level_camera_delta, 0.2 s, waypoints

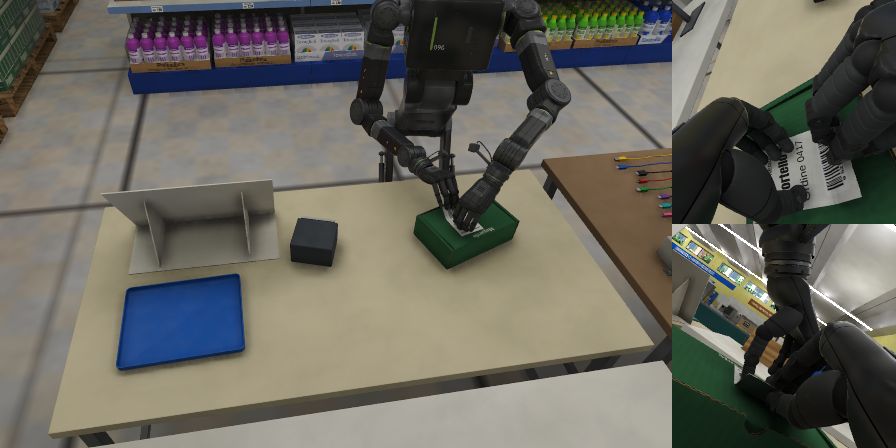R 372 961 1051, 35 59 -73, 26 -81 -53, 0, tips 16 38 125, 21 50 125, 4 51 125, -13 48 121, -27 49 109. L 397 971 997, -1 100 -1, 77 1 64, 34, tips 15 -21 124, 21 -70 125, 4 -70 124, -13 -72 122, -27 -73 109. Base. Camera 1843, 2 71 71, 100 -2 0

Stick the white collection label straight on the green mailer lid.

R500499500500500500500t500499500i501501500m500501500r500502500l500502500 L503510501501500499488t501488498i500505499m500501500l500500500
